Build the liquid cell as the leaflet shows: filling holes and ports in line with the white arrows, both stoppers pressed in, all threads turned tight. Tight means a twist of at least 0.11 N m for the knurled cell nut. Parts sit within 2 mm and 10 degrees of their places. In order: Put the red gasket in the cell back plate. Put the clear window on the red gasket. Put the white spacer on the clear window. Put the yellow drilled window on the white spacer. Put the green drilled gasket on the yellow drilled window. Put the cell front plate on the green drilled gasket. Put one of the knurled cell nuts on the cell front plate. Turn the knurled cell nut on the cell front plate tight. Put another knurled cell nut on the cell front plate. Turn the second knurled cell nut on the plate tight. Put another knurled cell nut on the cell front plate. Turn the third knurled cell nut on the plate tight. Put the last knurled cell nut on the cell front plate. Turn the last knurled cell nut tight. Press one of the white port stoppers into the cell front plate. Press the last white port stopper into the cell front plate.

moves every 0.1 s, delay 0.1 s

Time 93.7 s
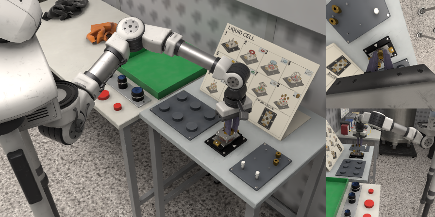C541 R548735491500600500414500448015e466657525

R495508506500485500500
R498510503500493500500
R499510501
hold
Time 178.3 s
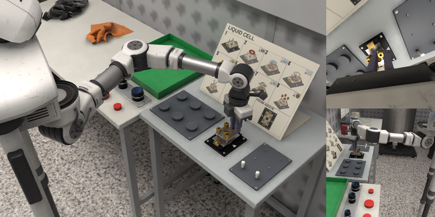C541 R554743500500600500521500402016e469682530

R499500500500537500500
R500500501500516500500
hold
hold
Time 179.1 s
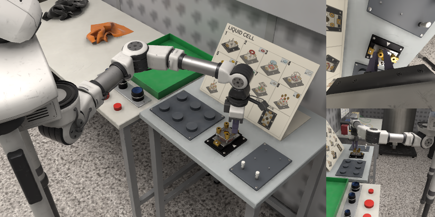C541 R554743500500600500478500403024e469682530

hold
R500500500
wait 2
R500494500
R500489500500499500500
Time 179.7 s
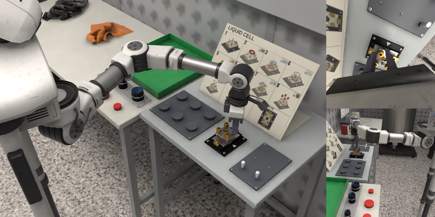C541 R554742500500600500478500403027e469681530

R499487499500493500500
R497491497500486500500
R494495495500475500500
R492499494500466500500
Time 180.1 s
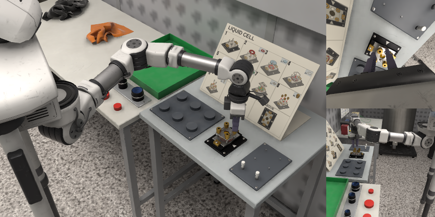C541 R553738499500600500496500400027e468679530

R491500493500460500500
R490501493500459500500
R490501492500459500500e494501504
R491501493500460500500e495499503
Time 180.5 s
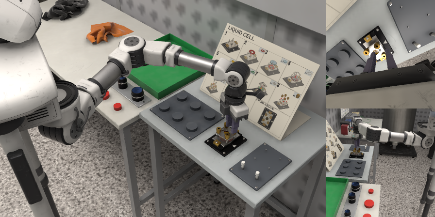C541 R549738496500600500550500413027e466678531

R493501493500465500500e496498502
R494502495500471500500
R495506496500480500500
R497509498500487500500
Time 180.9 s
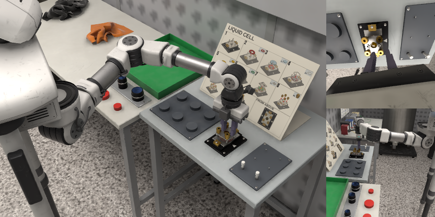C541 R547739493500600500581500441027e465677532

R498511499
R500510500500498500482
R500507500
hold
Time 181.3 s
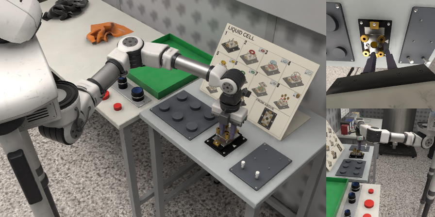C541 R546743493500600500584500446027e465679532

hold
hold
hold
R500500500500502500500
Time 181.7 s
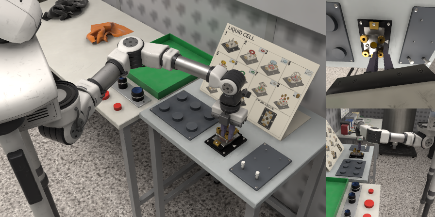C541 R546743493500600500584500446016e465679532

R500500500500515500500
R500500500500530500500
R500500500500539500500
R500500500500541500500
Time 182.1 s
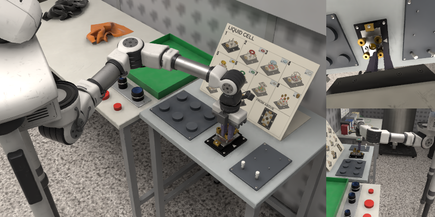C541 R546743493500600500561500421016e465680532

R500500500500540500500
R500500500500540500500
R500500500500541500500
R500500500500539500500
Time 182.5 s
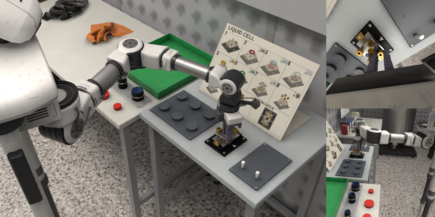C541 R546743493500600500510500401016e464681532

R500500500500525500500
hold
R500500500500502500500
hold
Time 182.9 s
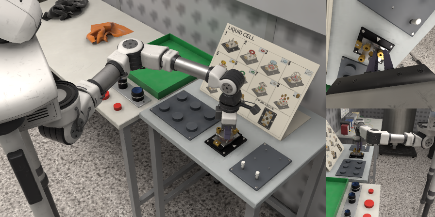C541 R546743493500600500488500401015e464681532

hold
R500500500500501501511
hold
R500500500500500500500
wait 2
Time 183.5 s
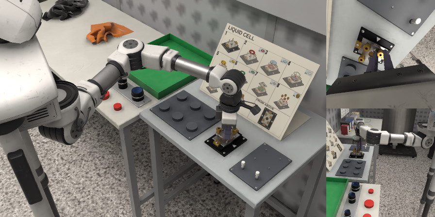C541 R546743493500600500488500401027e465681532

hold
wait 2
R500494499
R501488498500498500497
R503485491500491500500
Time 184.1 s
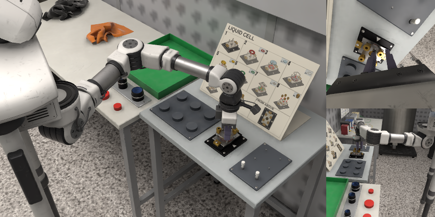C541 R547741493500600500489500401026e465680532

R506488482500483500500
R511494471500472500500
R514499463500464500500
R515501459500461500500
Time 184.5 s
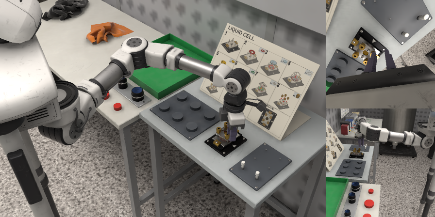C541 R551738483500600500524500403023e472678527

R514502460500462500500
R512505466500470500500
R509509473500479500500
R506510482500488500500
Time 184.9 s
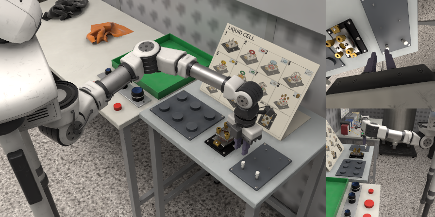C541 R556740469499600500562500422023e481677519

R504508489
hold
R501502499
hold
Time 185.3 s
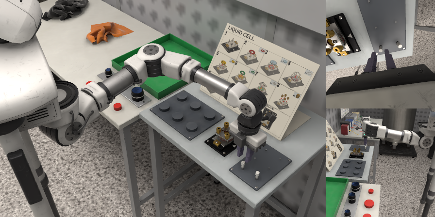C541 R557742466499600500566500425023e483678518

hold
hold
R499504500
R499509500
R499514500500499500500
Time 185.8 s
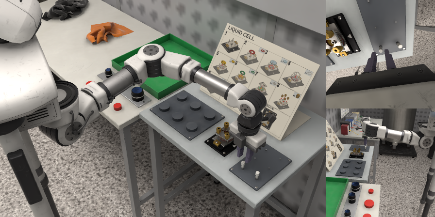C541 R557744466500600500565500424023e483679518

R500516500
R500513499
R500508499
R500504500
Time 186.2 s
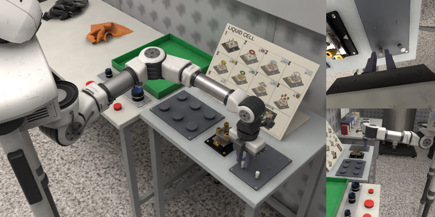C541 R557749466500600500566500425023e483682518

hold
hold
R500500500500500500476
hold
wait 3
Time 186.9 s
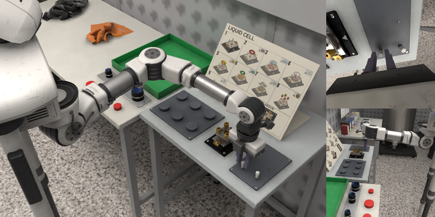C541 R557750466500600500566500425021e483682518

hold
hold
hold
R500493500
R500485500
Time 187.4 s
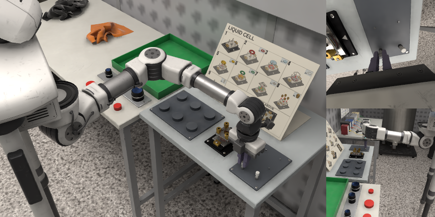C541 R557749466500600500566500425010e483681518

R500471501
R499463503500501500500
R496464512500504500500
R493474523500507500500
